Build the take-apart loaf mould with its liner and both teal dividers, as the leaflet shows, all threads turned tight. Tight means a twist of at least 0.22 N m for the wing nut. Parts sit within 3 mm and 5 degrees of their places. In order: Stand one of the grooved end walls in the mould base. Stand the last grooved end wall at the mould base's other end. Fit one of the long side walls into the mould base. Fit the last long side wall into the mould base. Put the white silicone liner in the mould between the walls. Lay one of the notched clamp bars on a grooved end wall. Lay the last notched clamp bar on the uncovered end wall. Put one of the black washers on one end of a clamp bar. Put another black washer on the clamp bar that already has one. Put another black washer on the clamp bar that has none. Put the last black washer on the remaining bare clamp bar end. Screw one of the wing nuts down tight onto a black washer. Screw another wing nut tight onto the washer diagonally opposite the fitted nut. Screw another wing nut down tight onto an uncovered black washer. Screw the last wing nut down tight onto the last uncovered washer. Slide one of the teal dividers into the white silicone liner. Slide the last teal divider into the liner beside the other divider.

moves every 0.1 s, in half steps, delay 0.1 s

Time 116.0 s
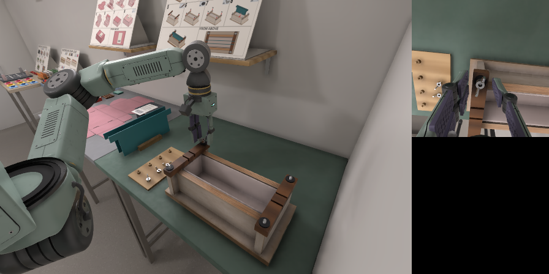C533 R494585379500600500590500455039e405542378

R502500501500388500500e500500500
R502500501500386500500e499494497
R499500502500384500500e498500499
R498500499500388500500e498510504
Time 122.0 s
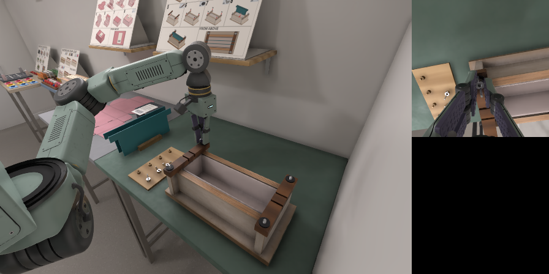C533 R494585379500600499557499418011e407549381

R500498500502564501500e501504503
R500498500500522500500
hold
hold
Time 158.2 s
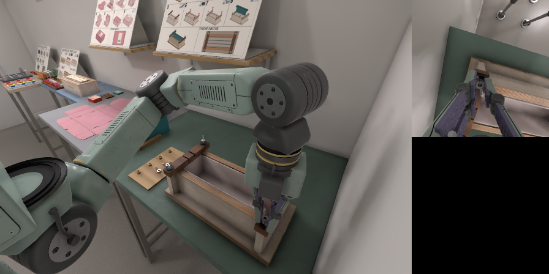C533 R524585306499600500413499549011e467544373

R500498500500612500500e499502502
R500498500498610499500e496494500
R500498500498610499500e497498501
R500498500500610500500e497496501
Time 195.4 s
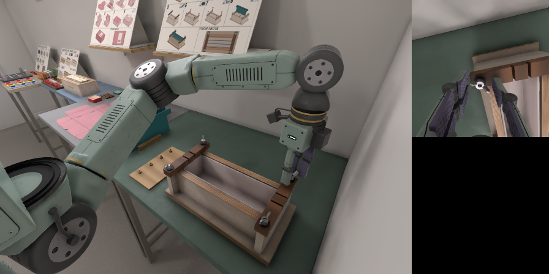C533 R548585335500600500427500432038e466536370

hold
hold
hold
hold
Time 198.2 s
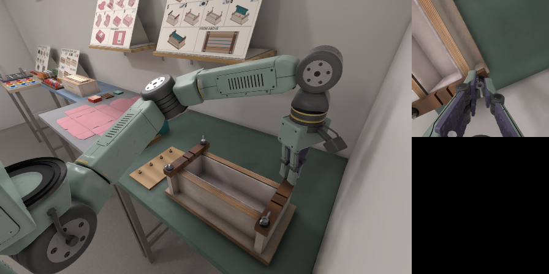C533 R548585335500600500596500529011e470548373

R501498498499614502500e503502499
R501498498499618502500e499492497
R500498500500618500500
R500498500500618500500e498496499
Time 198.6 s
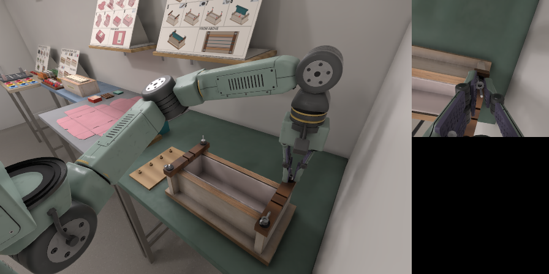C533 R548585335500600500583500444011e470547373

R500498500499616502500e499492497
R500498500499618502500
R500498500500608500500
R500498500500568500500
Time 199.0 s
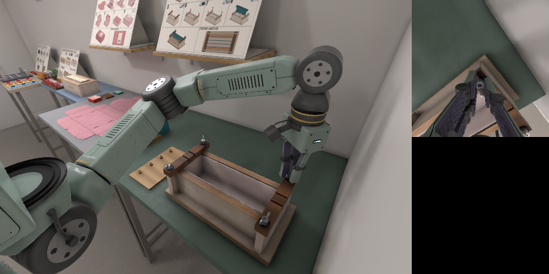C533 R548585334499600500509500400011e470549373

R500498500500522500500
hold
hold
R500498500500500500510
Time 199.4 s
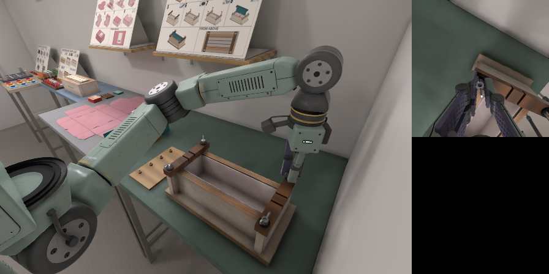C533 R548585334499600500478500402011e471551373

hold
hold
hold
R500500500500492500518
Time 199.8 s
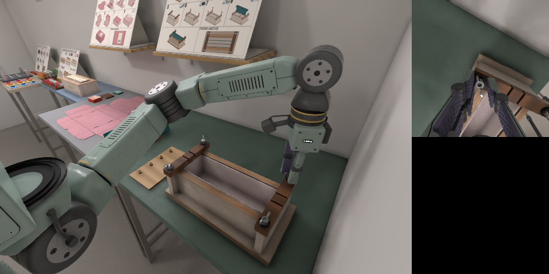C533 R548585334499600500478500402021e471550373

R500500500500450500500
R502500501500406500500
R502500501500384500500
R500500500500384500500
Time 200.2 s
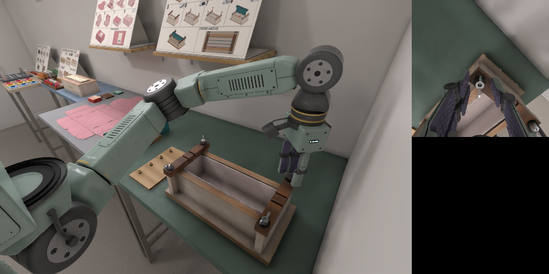C533 R548585335499600500516500401039e470548373

R500500500500384500500
R500500500502384501500e487462490
R502498501501382498500
R499498502501384498500e491482496
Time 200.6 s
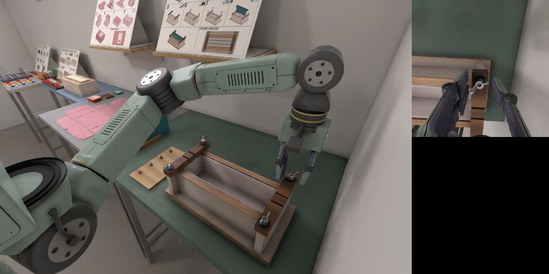C533 R548585334499600500587501450039e468541371

R499500502500384500500e498496499
R500502500500384500500e502504501
R500500500500382500500e500500500
R500500500500384500500e498494499
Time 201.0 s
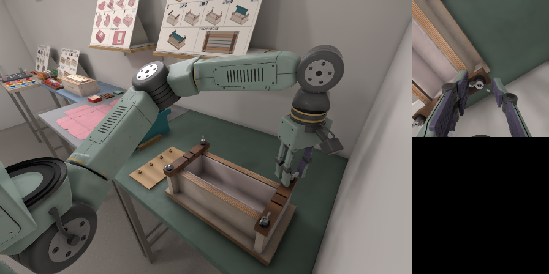C533 R548585335499600500597501526039e467539370

R500500500501382498500e500498500
R500500500501380498500e497500501
R499500502500382500500e499504502
R497500501500382500500e500500500
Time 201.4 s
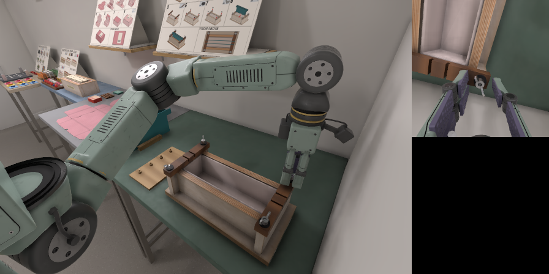C533 R548585335500600500530500595039e466538370

R498500499500382500500e502502501
R500500500500384500500e503500499
R500500500500382500500e502502501
R498500499502384501500e500500500
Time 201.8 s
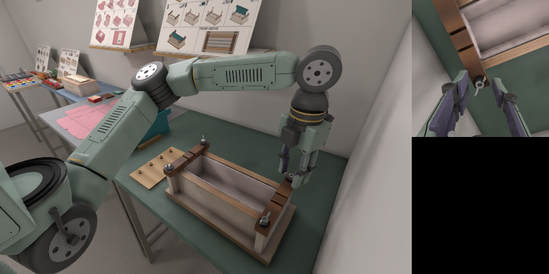C533 R548585335500600500444500583039e466538371

R499500497502380501500e502504501
R501500498500384500500
R501500498500382500500e501498498
R500498500500384500500e498496499
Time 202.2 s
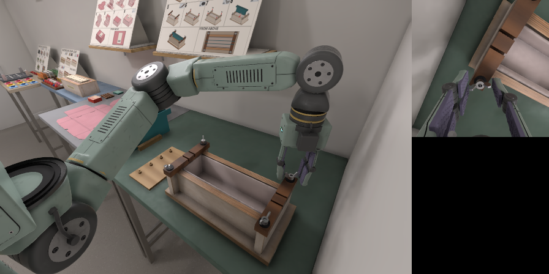C533 R548585335499600500400499508039e466538370

R500500500501382498500
R500500500502390501461
R500500500500432500500
hold
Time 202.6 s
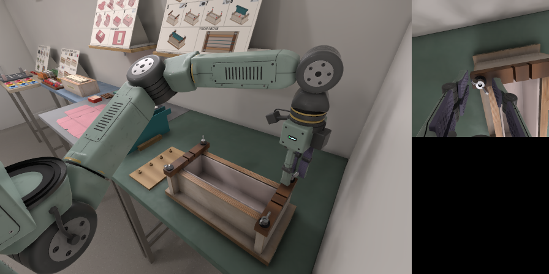C533 R548585335499600500430500429038e465534368

hold
hold
hold
R500498500500500500500
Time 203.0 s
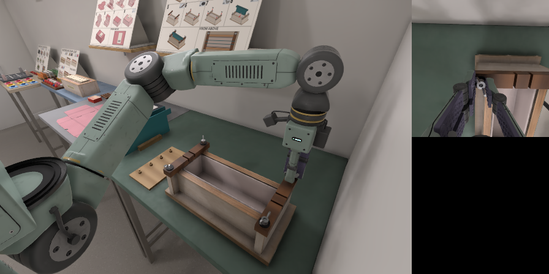C533 R548585335500600500438500422013e465533368

hold
hold
hold
hold
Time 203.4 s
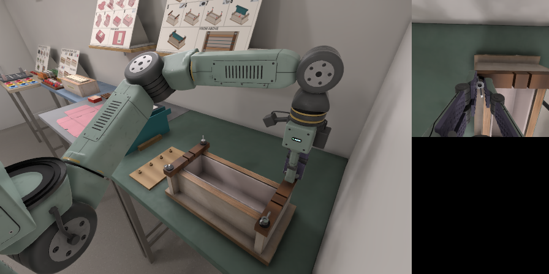C533 R548585334499600500438500422011e465533368

hold
R500498500500550500500e507522508
R500498500500600500500
R502498501500616500500
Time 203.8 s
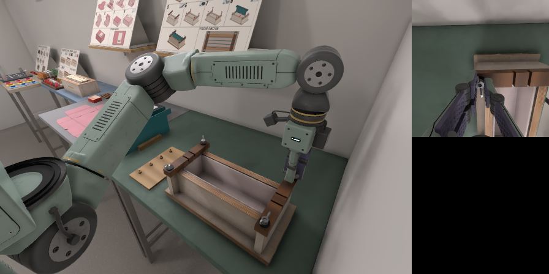C533 R548585334499600500427499432011e465535369

R502498501500618500500
R502498501498620499500
R502498501498616499500
R502498501498614499500
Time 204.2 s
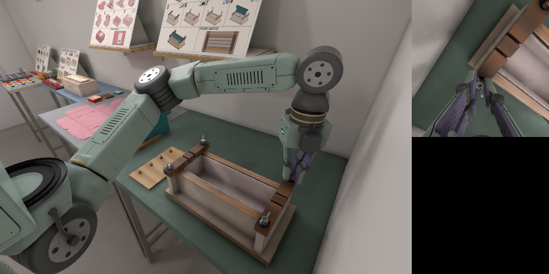C533 R548585335499600500401499515011e468542371

R502498501498618499500e512536508
R502498501498620499500e505516504
R502498501498618499500e502502501
R502498501498616499500
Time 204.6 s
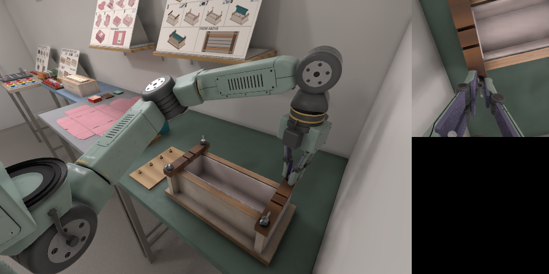C533 R548585335499600500449499586011e470547373

R503498499498618499500e501496498
R503498499499618502500
R503498499499618502500e501498498
R503498499497618501500e499494497
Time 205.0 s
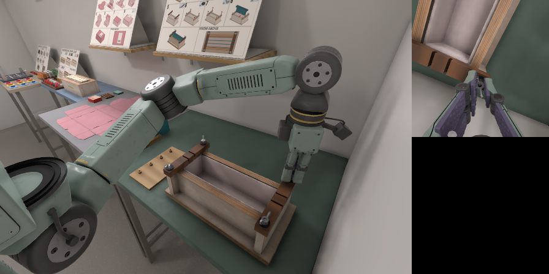C533 R548585335500600501524500597011e470548373

R503498499497618501500
R501498498500618500500e498494499
R501498498500616500500
R501498498499616502500e503502499
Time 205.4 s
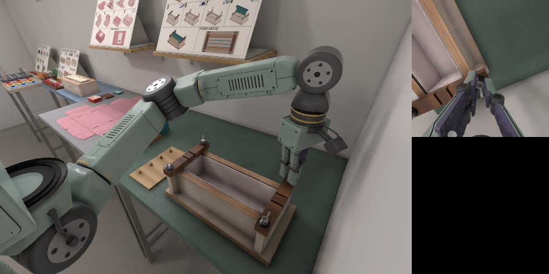C533 R548585335500600501595500530011e470547373

R501498498499616502500e499494497
R501498498499618502500
R500498500499618502500e501496498
R500498500499618502500e498494499
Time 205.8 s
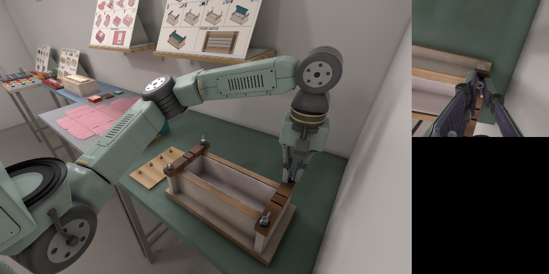C533 R548585335500600501589500455011e470548373

R500498500500616500500
R500498500500618500500e501498498
R500498500499608502500
R500498500500568500500e503500499
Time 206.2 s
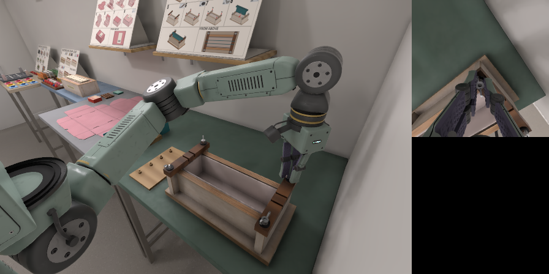C533 R548585334500600500509500400011e470548373

R500498500500522500500
hold
hold
hold
R500498500500500500510
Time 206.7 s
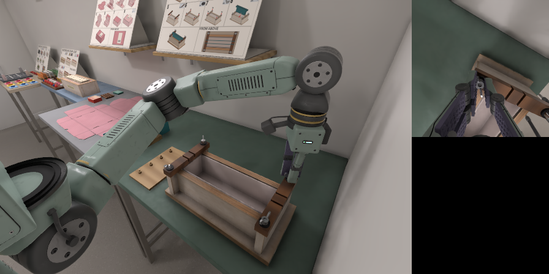C533 R548585334499600500479500402011e470548373

hold
hold
hold
R500500500500492500518
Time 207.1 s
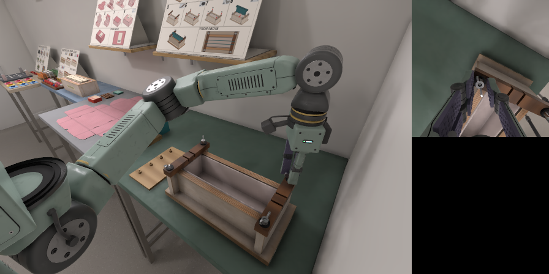C533 R548585334499600500479500402021e470548373

R500500500500450500500
R502500501500406500500
R502500501500388500500
R500500500500386500500
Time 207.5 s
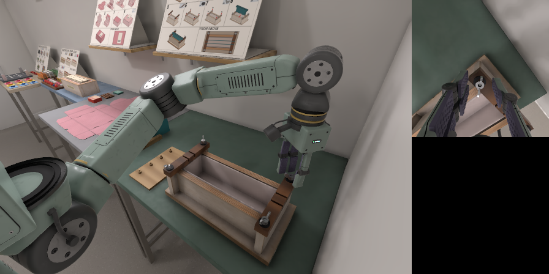C533 R548585334500600500527500404039e469546372

R500500500502382501500
R500500500502384501500
R502498501501382498500e493486497
R501500503501384498500
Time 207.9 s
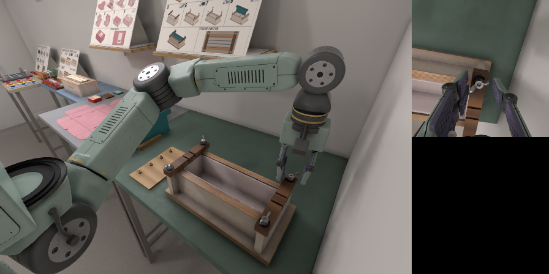C533 R548585335499600501592501461039e467539370

R499500502500386500500e499504502
R498500499500382500500
R500500500500382500500e499502502
R500498500501382498500e499500502
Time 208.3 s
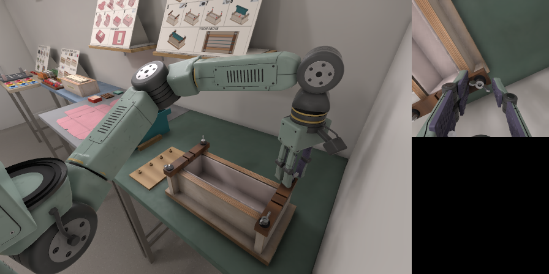C533 R548585335499600500588501547039e467538370

R500500500501382498500e501506503
R499502502500382500500e500500500
R500502500500382500500e502504501
R500500500500382500500e500498500
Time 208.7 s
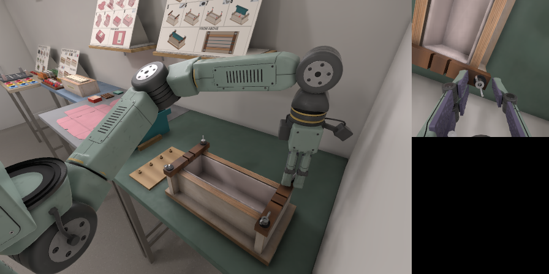C533 R548585335500600500518500598039e467539370

R498500499500384500500e498496499
R498498499500384500500e498498499
R498500499500386500500e500500500
R500500500502386501500e503500499
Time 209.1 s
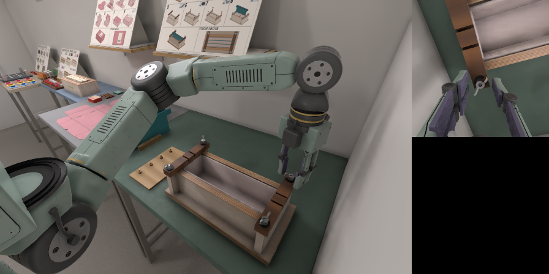C533 R548585335500600500435500576039e466538370

R500500500502382501500e502502501
R500500500500382500500e500502500
R500500500500384500500e500502500
R501500498500384500500e502502501
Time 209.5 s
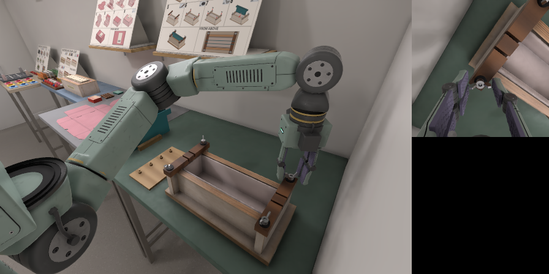C533 R548585335499600500400499497039e466539370

R501500498501382498500
R501500498500392500461
R500500500500430500500
R500500500e501498498
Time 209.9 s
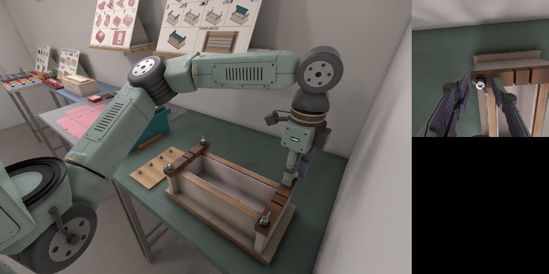C533 R548585334500600500435500424035e466535369

hold
hold
hold
hold
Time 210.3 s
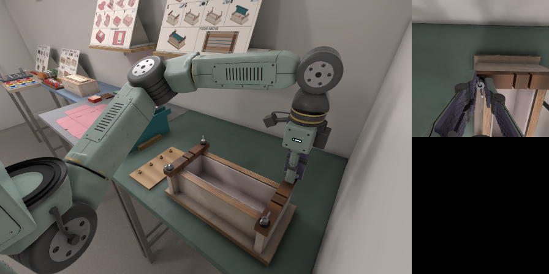C533 R548585334500600500438500422012e465535369

R500498500500500500500
hold
hold
hold
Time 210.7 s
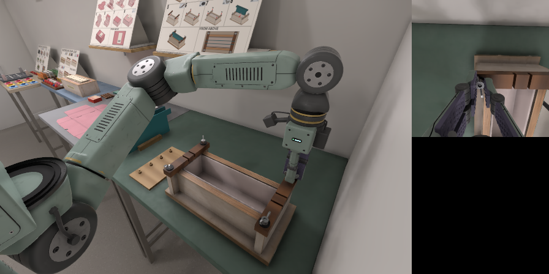C533 R548585334499600500438499422011e465535369

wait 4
R500496500
hold
hold
R500496500500550500500
R500496500500600500500
R500496500500616500500
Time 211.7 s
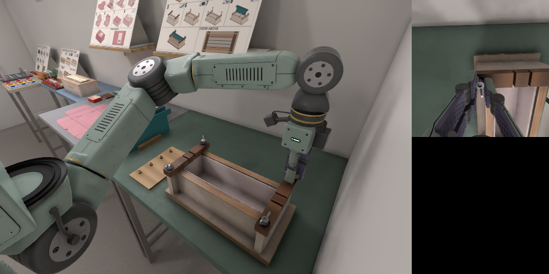C533 R548585334499600500434499425011e466536370

R500496500500618500500
R502496501498616499500e513538510
R502496501498616499500
R502496501498616499500
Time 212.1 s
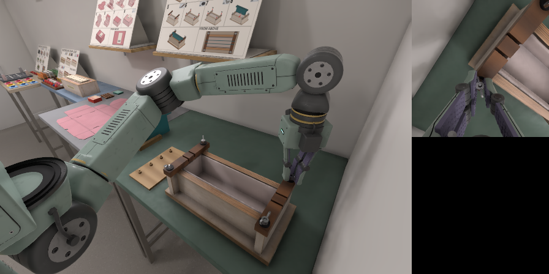C533 R548585335499600500401499515011e468544372

R502496501498616499500e504510502
R502496501498618499500e500500500
R502496501498616499500
R503496499498618499500e498496499
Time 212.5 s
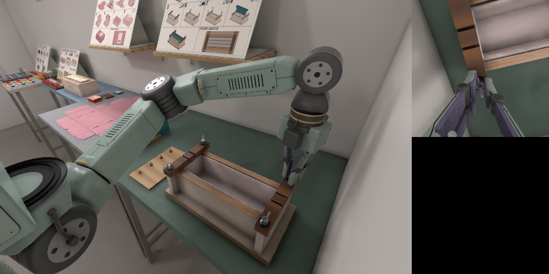C533 R548585335499600500449499586011e470547373

R503496499498610499500
R503496499498570499500
hold
hold
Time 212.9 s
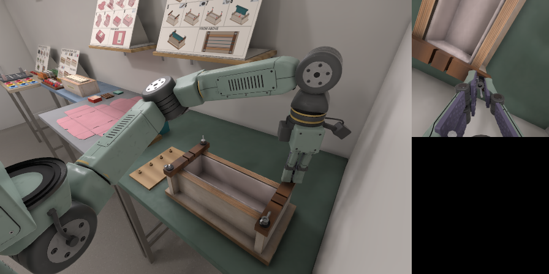C533 R548585335499600500521500598011e470548373

R503496499500500500500
hold
R503496499500500500510
hold
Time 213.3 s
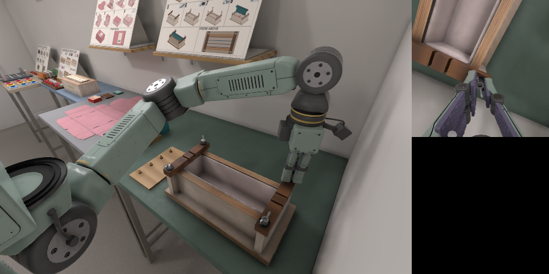C533 R548585335499600500523500597011e470548373

hold
hold
R498502499500490500518
R498500499500450500500
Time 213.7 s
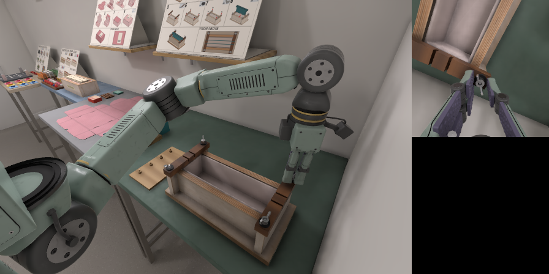C533 R548585335499600500523500597021e470548372

R500500500500406500500
R500500500501388498500
R497500501501384498500
R498498499500382500500
